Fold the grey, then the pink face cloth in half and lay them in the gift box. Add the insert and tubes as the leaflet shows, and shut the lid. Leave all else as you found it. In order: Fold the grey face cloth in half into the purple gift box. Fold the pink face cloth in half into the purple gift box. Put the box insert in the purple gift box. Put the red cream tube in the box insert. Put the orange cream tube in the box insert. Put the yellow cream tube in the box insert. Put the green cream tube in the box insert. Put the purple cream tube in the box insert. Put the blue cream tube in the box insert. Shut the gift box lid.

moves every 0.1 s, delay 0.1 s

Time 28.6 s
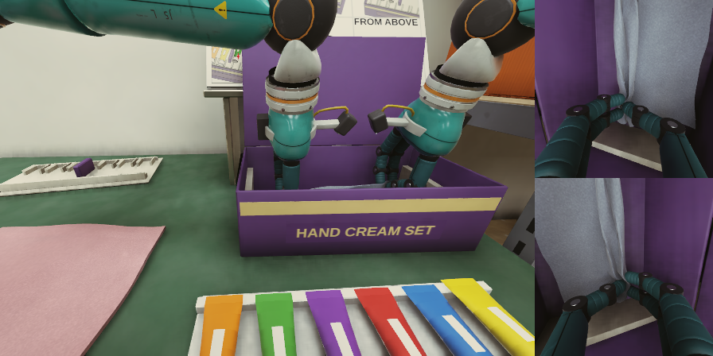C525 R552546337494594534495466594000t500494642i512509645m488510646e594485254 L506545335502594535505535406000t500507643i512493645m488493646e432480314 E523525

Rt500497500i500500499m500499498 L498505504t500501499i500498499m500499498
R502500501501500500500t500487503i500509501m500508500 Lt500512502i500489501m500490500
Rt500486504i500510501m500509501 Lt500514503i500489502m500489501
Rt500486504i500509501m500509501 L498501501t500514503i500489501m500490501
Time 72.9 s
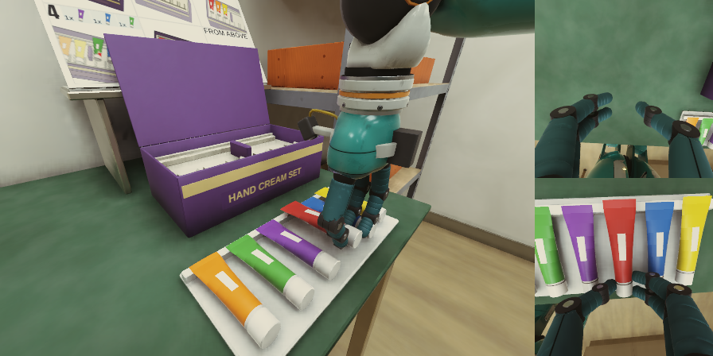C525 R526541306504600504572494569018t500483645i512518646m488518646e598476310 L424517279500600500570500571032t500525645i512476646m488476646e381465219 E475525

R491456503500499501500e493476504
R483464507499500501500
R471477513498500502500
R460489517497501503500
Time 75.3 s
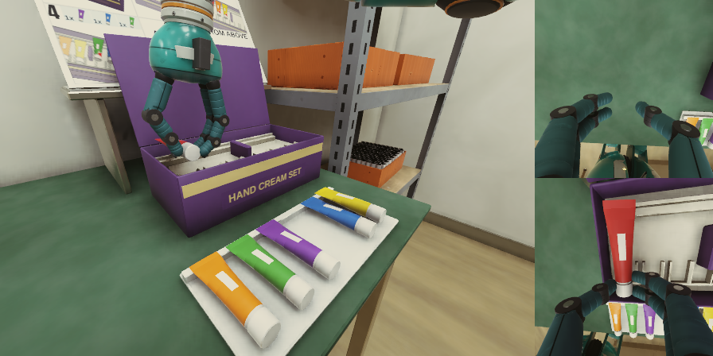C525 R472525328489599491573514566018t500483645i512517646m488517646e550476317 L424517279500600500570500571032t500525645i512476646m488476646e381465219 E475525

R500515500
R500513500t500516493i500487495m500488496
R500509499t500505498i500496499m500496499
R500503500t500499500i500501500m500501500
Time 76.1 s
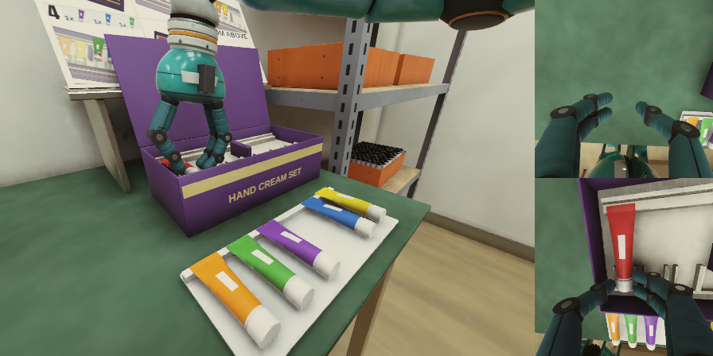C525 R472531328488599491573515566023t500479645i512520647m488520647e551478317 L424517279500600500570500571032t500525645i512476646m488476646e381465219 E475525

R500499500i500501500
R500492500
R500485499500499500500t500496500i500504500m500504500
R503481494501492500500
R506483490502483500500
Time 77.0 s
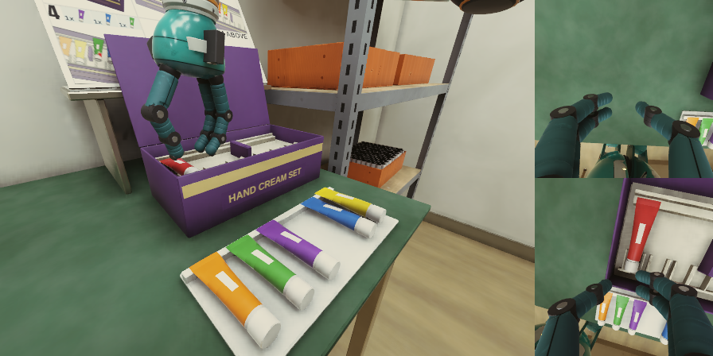C525 R476523322489599491542512590032t500475645i512524647m488524647e556475318 L424518279500600500570500571032t500525645i512476646m488476646e381465219 E475525

R510500482503469501500
R511500482503469501500
R511500481503469502500e510498500
R510501482503470502500e509498500
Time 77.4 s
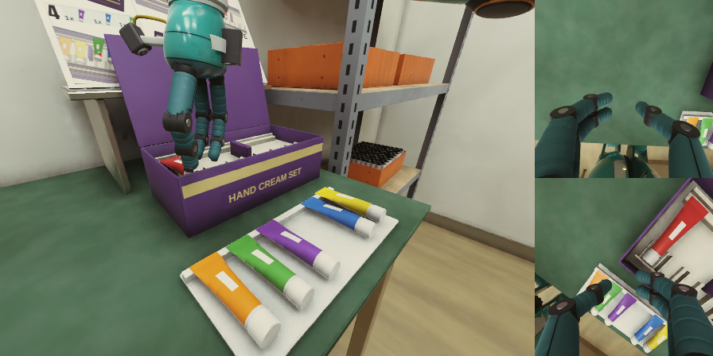C525 R480523314491599492496508600032t500475645i512524647m488524647e560475318 L424518279500600500570500571032t500525645i512476646m488476646e381465219 E475525

R510500482503469501500
R510501481502469501500
R510500482503469501500
R511500482503469502500
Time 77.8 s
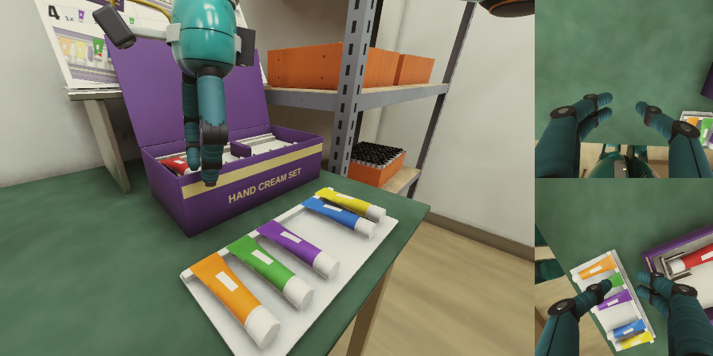C525 R485523306493599492452504588032t500475645i512524647m488524647e563475318 L424518279500600500570500571032t500525645i512476646m488476646e381465219 E475525

R511500482503470502500
R510500482503470501500
R509501482503469501500
R509503483503469502500
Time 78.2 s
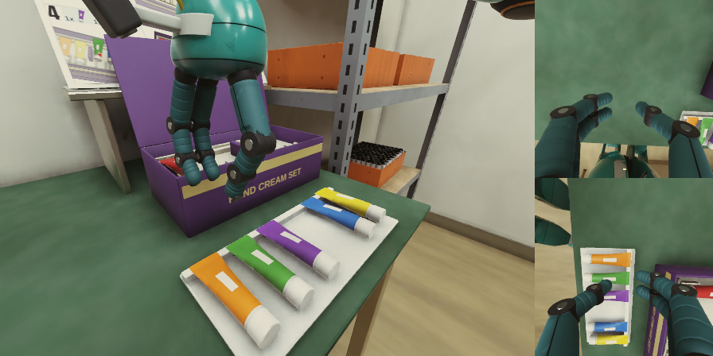C525 R489523298493600494418498557032t500475645i512524647m488524647e565476318 L424518279500600500570500571032t500525645i512476646m488476646e381465219 E475525

R509505485503469502500
R508506486503469501500
R507507487502469500500
R506508488502469500500
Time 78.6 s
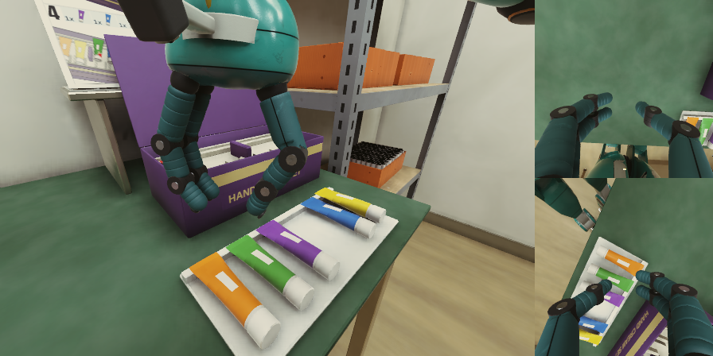C525 R493525292494600495401494514032t500475645i512524647m488524647e567478318 L424518279500600500570500571032t500525645i512476646m488476646e381465219 E475525

R505510490502469501500
R505511491502469501500
R505512491502469501500
R505512491502469501500e501502500
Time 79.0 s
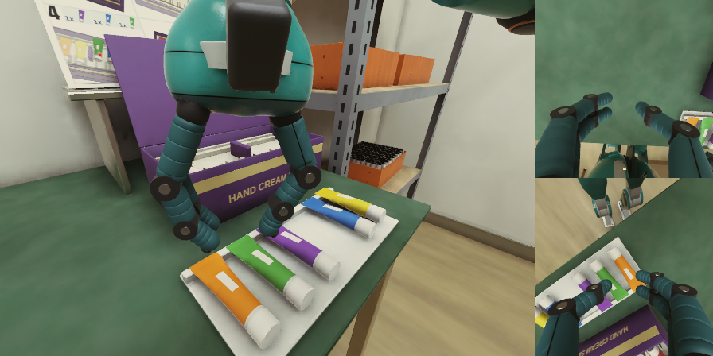C525 R496529287495600495406493467032t500475645i512524647m488524647e567480317 L424518279500600500570500571032t500525645i512476646m488476646e381465219 E475525

R505512492502470501500
R505512492502473500500
R505513491502483500500
R505513491
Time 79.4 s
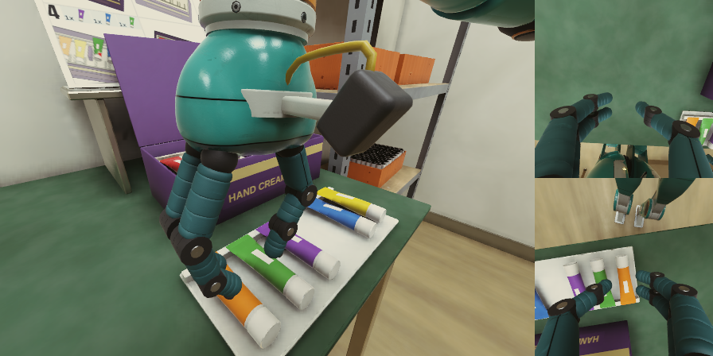C525 R498535284496600496427494432032t500475645i512524647m488524647e568482317 L424517279500600500570500571032t500525645i512476646m488476646e381465219 E475525

R504509493
R503505496
R501502498
hold
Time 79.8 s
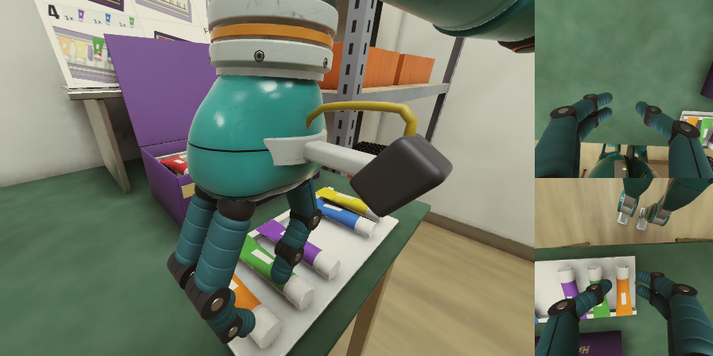C525 R499538281496600496428494430032t500475645i512524647m488524647e568484317 L424517279500600500570500571032t500525645i512476646m488476646e381465219 E475525

hold
hold
R498504503499500500500
R497509505499501500500
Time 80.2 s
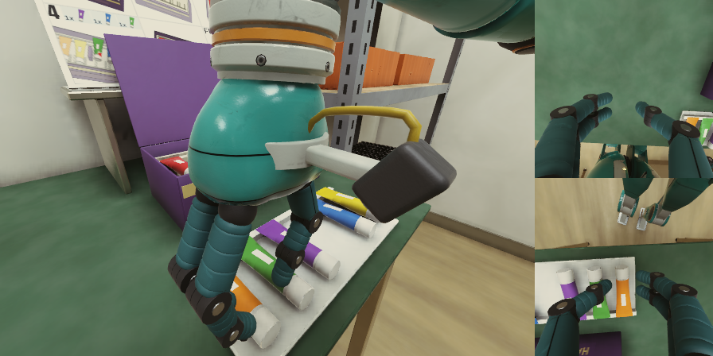C525 R499539281496600496428494430032t500475645i512524647m488524647e568484317 L424517279500600500570500571032t500525645i512476646m488476646e381465219 E475525

R497513504
R499514502
R500516500
R500516500t500504500i500495500m500496500
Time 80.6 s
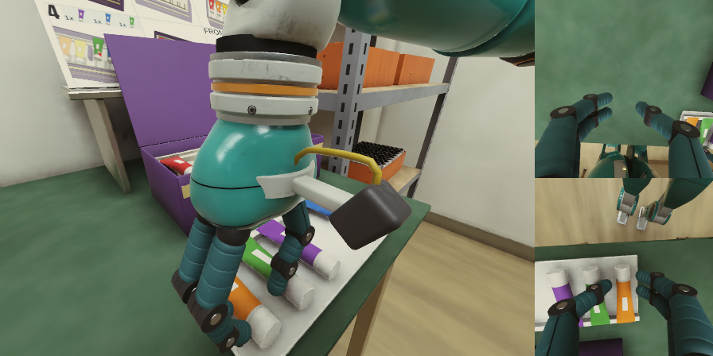C525 R498545282496600495428494431032t500475645i512524647m488524647e569488316 L424517279500600500570500571032t500525645i512476646m488476646e381465219 E475525

R500511500t500505500m500495500
R500505500t500505500i500495500m500495500
R500501500t500505500i500494500m500495500
Rt500505500i500494500m500495500
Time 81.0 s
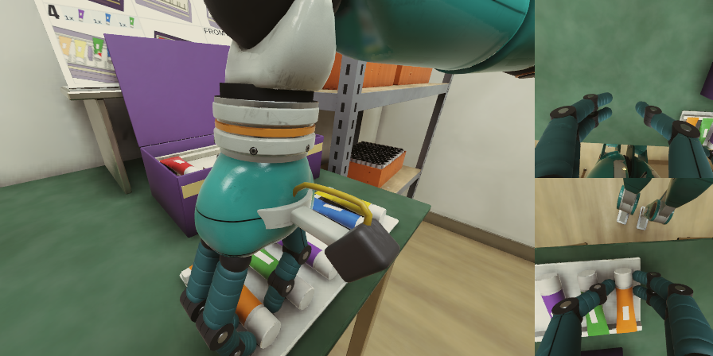C525 R498548282496600495428494431021t500480646i512518647m488519647e569489316 L424517279500600500570500571032t500525645i512476646m488476646e381465219 E475525

Rt500501500i500499500m500499500
Rt500508497i500494498m500494498
R500499500t500516493i500488495m500488495
R500489500t500522490i500483493m500484493
R500476500t500520491
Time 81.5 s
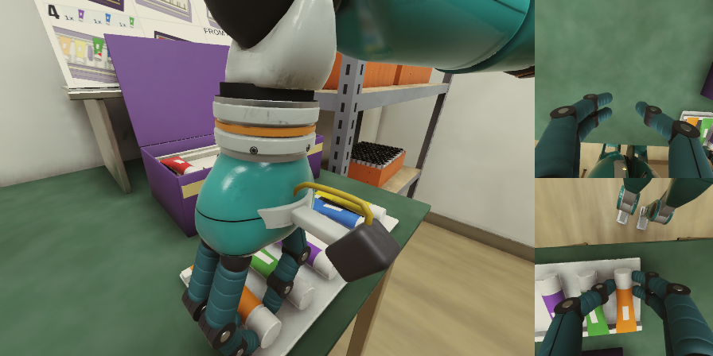C525 R498546282496600495428494431018t500482645i512517647m488518646e569488316 L424517279500600500570500571032t500525645i512476646m488476646e381465219 E475525

R500463500t500521491i500483493m500484494
R500454500
R498452504
R496459511
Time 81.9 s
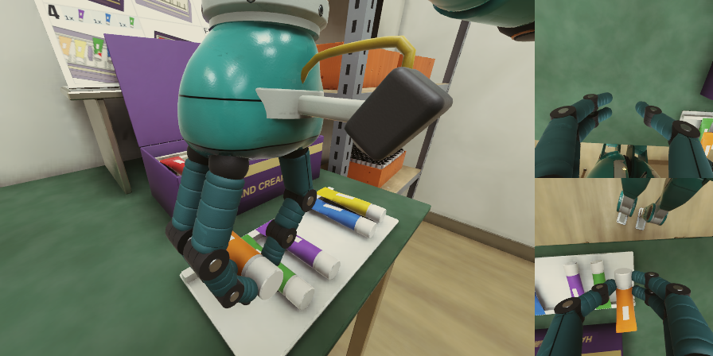C525 R498528283495600496428494431018t500482645i512517646m488517646e567478318 L424517279500600500570500571032t500525645i512476646m488476646e381465219 E475525

R491475526
R486490541
R484498549
R483500551501501500500
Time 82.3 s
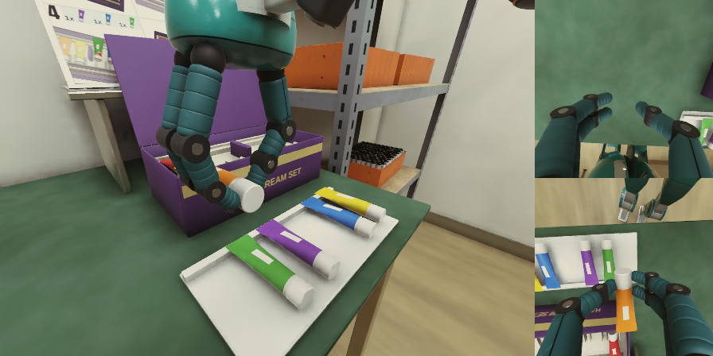C525 R493521298496600495428493431018t500482645i512517646m488517646e567474318 L424517279500600500570500571032t500525645i512476646m488476646e381465219 E475525

R483500550
R483500550
R483500550
R484500549501501500500
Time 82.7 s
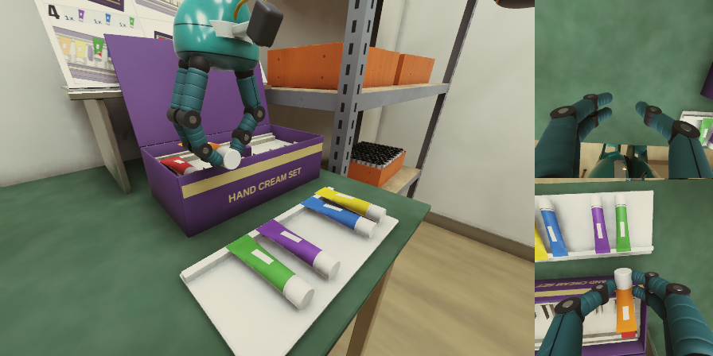C525 R485521320496600495427494432018t500482645i512517646m488517646e561473318 L424517279500600500570500571032t500525645i512476646m488476646e381465219 E475525

R485501546
R487503538
R492505523
R497506508e497499500
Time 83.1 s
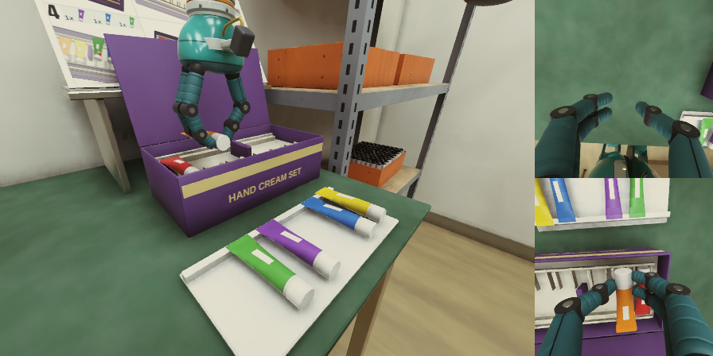C525 R480522335496600495427494432018t500482645i512517646m488517646e553473318 L424517279500600500570500571032t500525645i512476646m488476646e381465219 E475525

R499506501
R500504500501500501500
hold
hold
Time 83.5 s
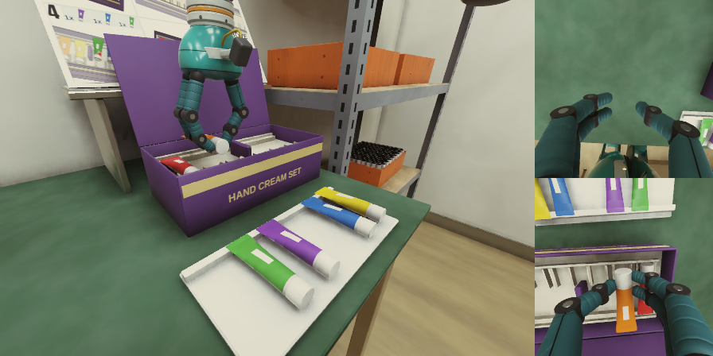C525 R480524336496600496427494432018t500482645i512517646m488517646e554473318 L424517279500600500570500571032t500525645i512476646m488476646e381465219 E475525

hold
R498509501501501501500
R497517503502502501500
R498518502
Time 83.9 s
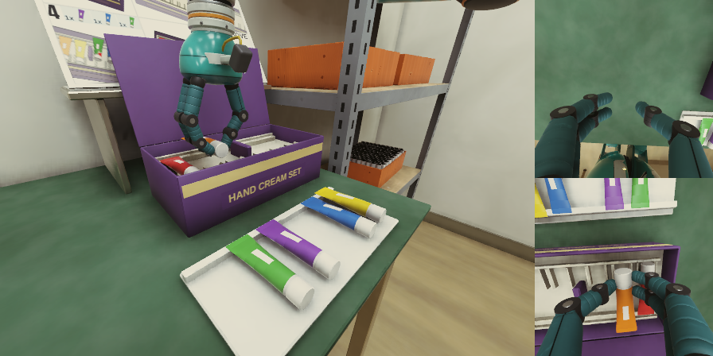C525 R479528336495600497426494433018t500482645i512517646m488517646e554475318 L424517279500600500570500571032t500525645i512476646m488476646e381465219 E475525

R500514501t500516494i500487495m500488496
R501509500t500505498i500496499m500496499
R500504500t500499500i500501500m500501500
Rt500498500i500502500m500502500
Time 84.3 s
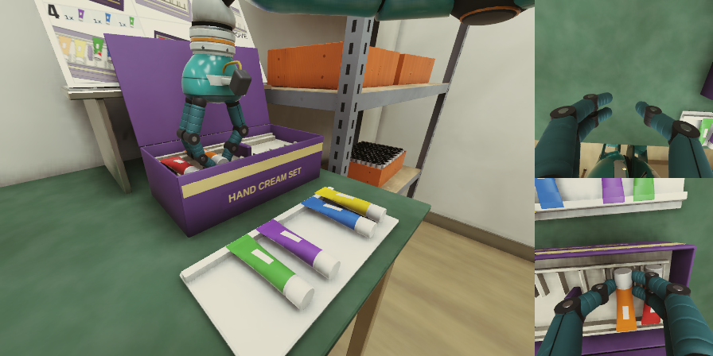C525 R479532336494600498426494433020t500481645i512518647m488518647e554477318 L424517279500600500570500571032t500525645i512476646m488476646e381465219 E475525

Rt500498500i500502500m500502500
hold
Ri500502500
R500498500t500499500
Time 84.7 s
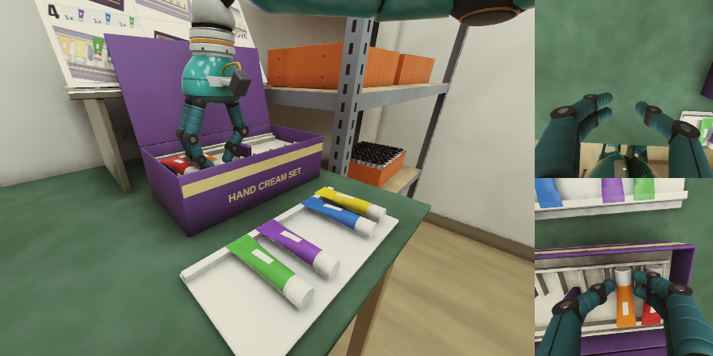C525 R479532337494600498426494433024t500479645i512520647m488520647e554477318 L424517279500600500570500571032t500525645i512476646m488476646e381465219 E475525

R500491500m500501500
R502484499t500496500i500503500m500504500
R513479497i500503500
R525479494500501500500
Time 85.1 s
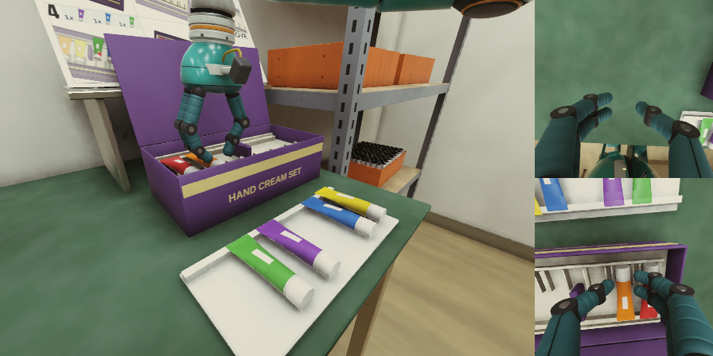C525 R481526336494600498426494433029t500476645i512523647m488523647e556474318 L424517279500600500570500571032t500525645i512476646m488476646e381465219 E475525

R539487491
R548496489499501500500
R552500488499502500500e552495494
R552500488499502499500
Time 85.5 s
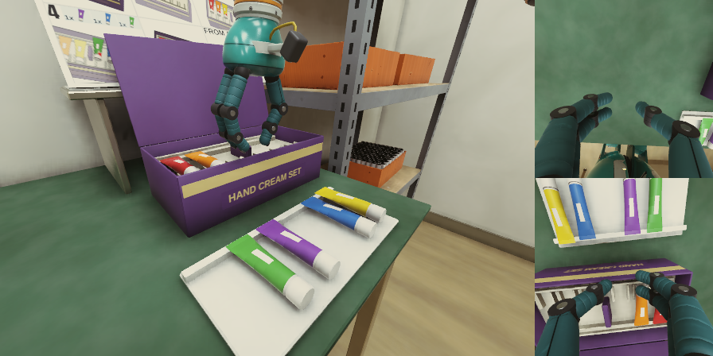C525 R500523332494600498424494435032t500475645i512524647m488524647e576472317 L424517279500600500570500571032t500525645i512476646m488476646e381465219 E475525

R551500488499502499500
R551502489
R549507489499502500500
R546514490499502499500
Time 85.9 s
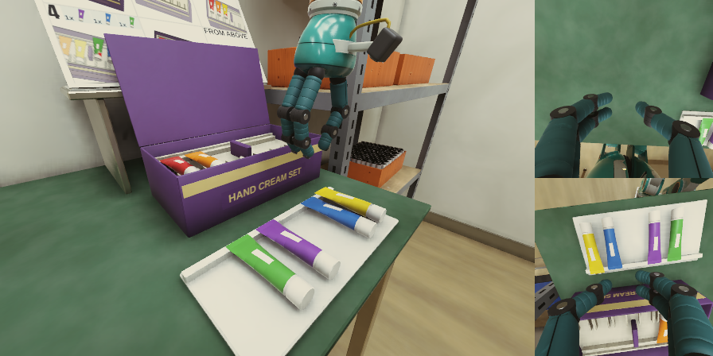C525 R522524327494600498422494437032t500475645i512524647m488524647e598470310 L424517279500600500570500571032t500525645i512476646m488476646e381465219 E475525

R540525491499502499500
R533532493499502500500
R524528495499501500500
R515518497
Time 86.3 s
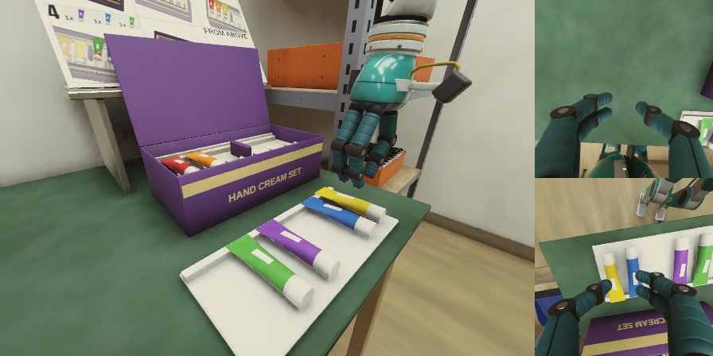C525 R537535324495600497421494439032t500475645i512524647m488524647e610470302 L424517279500600500570500571032t500525645i512476646m488476646e381465219 E475525

R508510498
R504505499
R501502500
hold
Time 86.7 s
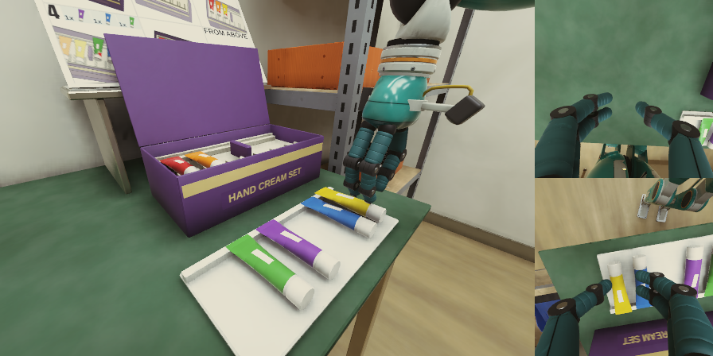C525 R539538323495600497421494439032t500475645i512524647m488524647e612470301 L424517279500600500570500571032t500525645i512476646m488476646e381465219 E475525

hold
hold
R505504503500494499500
R509508505500489499500
R507512504500492500500
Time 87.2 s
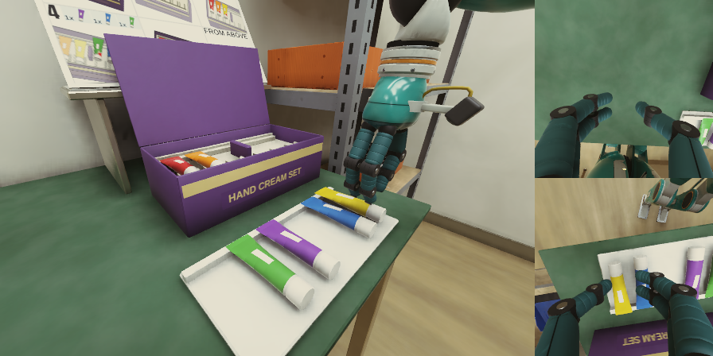C525 R540539324496600496425494435032t500475645i512524647m488524647e613471301 L424517279500600500570500571032t500525645i512476646m488476646e381465219 E475525

R502515502
R500516500
R500516500t500504500i500495500m500496500
R500510500t500505500i500494500m500495500
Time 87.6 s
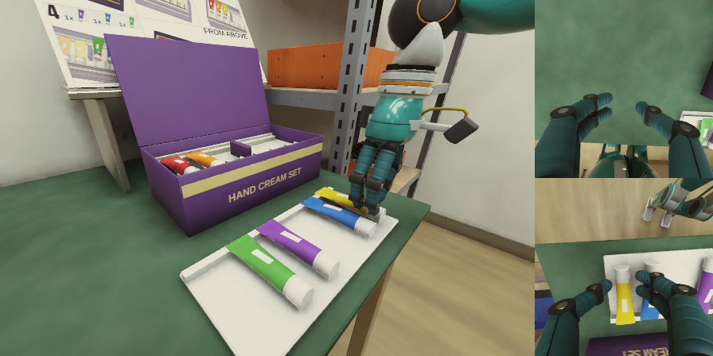C525 R542545324496600496428494431032t500475645i512524647m488524647e612474301 L424517279500600500570500571032t500525645i512476646m488476646e381465219 E475525

R500505500500500500500m500495500
Rt500505500i500494500m500495500
Rt500505500i500494500m500495500
Rt500499500i500499500m500495500
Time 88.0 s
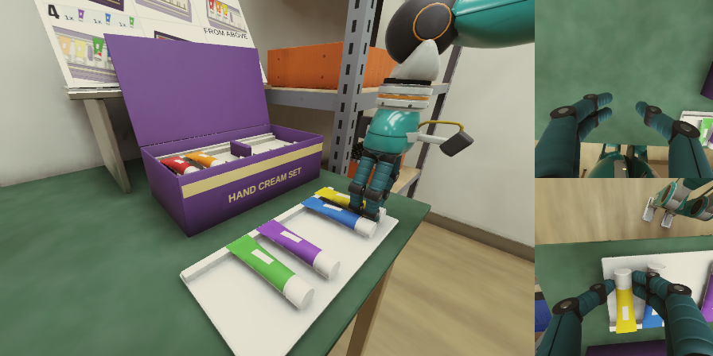C525 R542548325496600496428494431021t500480646i512518647m488518647e612474301 L424517279500600500570500571032t500525645i512476646m488476646e381465219 E475525

Rt500505498i500496498m500497499
R500499501t500513495i500490496m500491497
R500489501t500521491i500484494m500486494
R500476500t500522490i500484493m500485493
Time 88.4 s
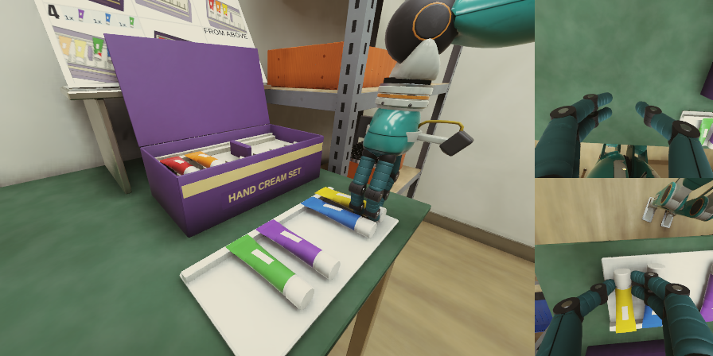C525 R542546325496600495428494431018t500481645i512516647m488517647e612474301 L424517279500600500570500571032t500525645i512476646m488476646e381465219 E475525

R500462500i500483493m500484493e502479498
R499453500
R495453501
R488460503
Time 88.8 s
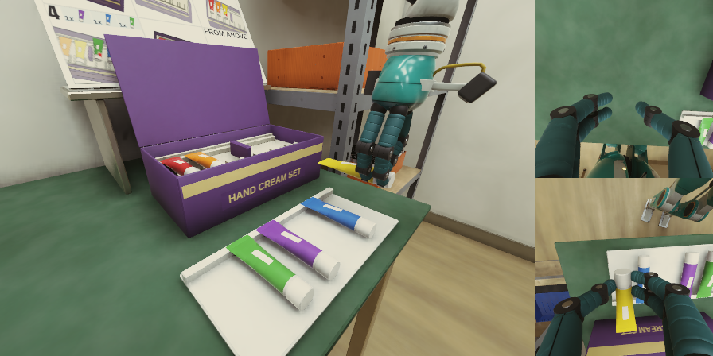C525 R541528325496600496428494431017t500482645i512516646m488517646e613465300 L424517279500600500570500571032t500525645i512476646m488476646e381465219 E475525

R473476510500500499500
R458491515501500499500
R450499518501501499500
R449500518501501499500
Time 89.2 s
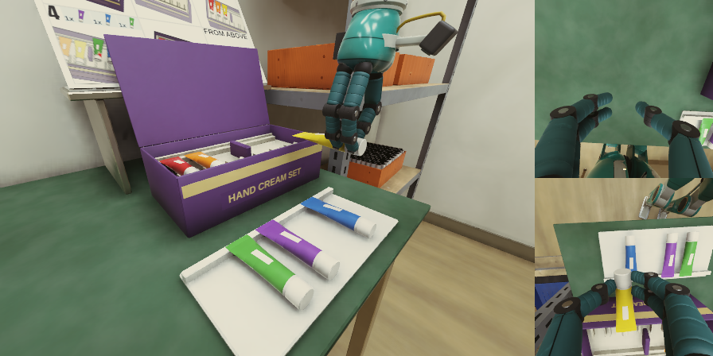C525 R525521331497600497427495432017t500482645i512516646m488517646e598469310 L424518279500600500570500571032t500525645i512476646m488476646e381465219 E475525

R450500517501501499500
R450500517502501499500
R450500518502500499500
R451500518502500499500e448498508
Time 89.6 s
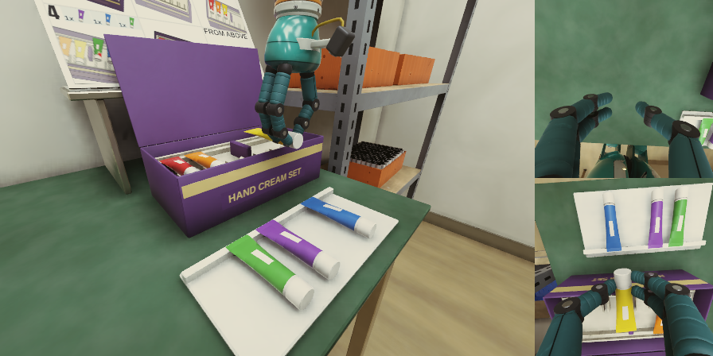C525 R503521338499600498427498432017t500482645i512516646m488517646e575472317 L424517279500600500570500571032t500525645i512476646m488476646e381465219 E475525

R455501516502501499500
R463502513
R478505508501500500500
R492507504
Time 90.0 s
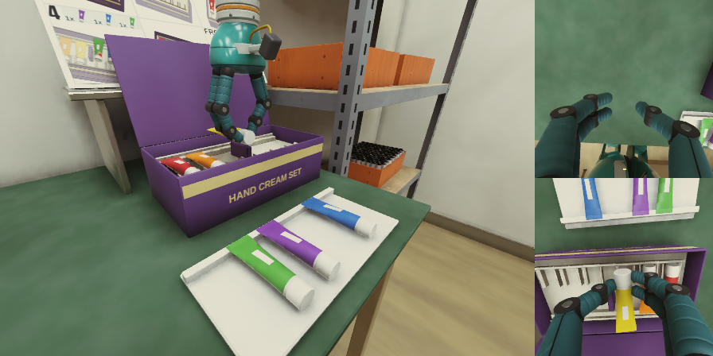C525 R488523343500600499426500433017t500482645i512516646m488517646e557472318 L424518279500600500570500571032t500525645i512476646m488476646e382465219 E475525

R499505501
R500504500
hold
hold
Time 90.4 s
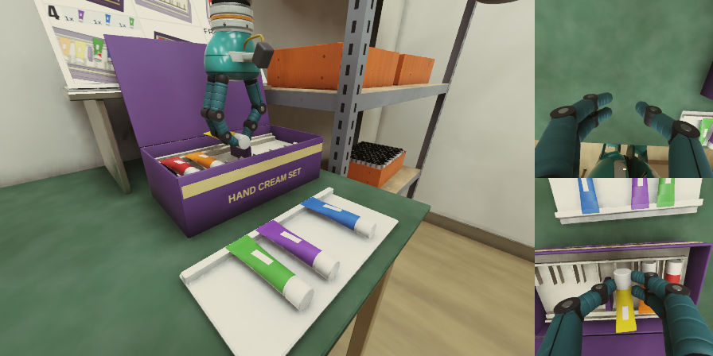C525 R487525344500600500426500433017t500482645i512516646m488517646e557473318 L424518279500600500570500571032t500525645i512476646m488476646e381465219 E475525

hold
hold
R500508500501500501500
R499515499502500501500
R500517499
